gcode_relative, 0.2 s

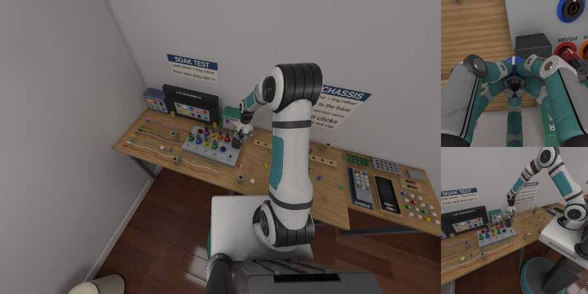R 583 35 193, 0 -1 -100, 99 11 0, 22, tips 0 -18 147, 17 -6 146, 11 16 146, -11 16 147, -18 -6 147. Base. Camera 13 186 951, 55 -1 -84, -2 -100 0

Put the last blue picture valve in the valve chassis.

G91 G1 X-5.5 Y44.3 Z11.0 A0.0 B0.0 C0.0 S7.1
M100 (middle) -1.0 -1.0 0.0
M100 (little) 1.0 0.0 0.0
